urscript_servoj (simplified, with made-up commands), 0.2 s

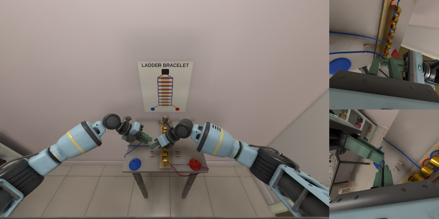R joints 68 22 -71 92 79 -54 12, 454 62 103, 1 71 -71, 71 -50 -50, 3. L joints 62 38 -57 95 92 -64 38, 478 89 120, 0 -71 -70, -1 -70 71, 24. Torso joints 488. Base. Head 0 40. Camera 137 0 621, 77 0 -64, 0 -100 0
right: servoj([1.1835, 0.3797, -1.2403, 1.6035, 1.3768, -0.9437, 0.2037])
right: rq_move(247)
left: servoj([1.0812, 0.6661, -0.9955, 1.6534, 1.6033, -1.1168, 0.6700])
left: rq_move(198)
set_torso([0.488])
set_base([0.000, 0.000, 0.0000])
set_head([0.0002, 0.6991])

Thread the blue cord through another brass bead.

right: servoj([1.1835, 0.3797, -1.2403, 1.6037, 1.3769, -0.9435, 0.2052])
right: rq_move(254)
left: rq_move(254)
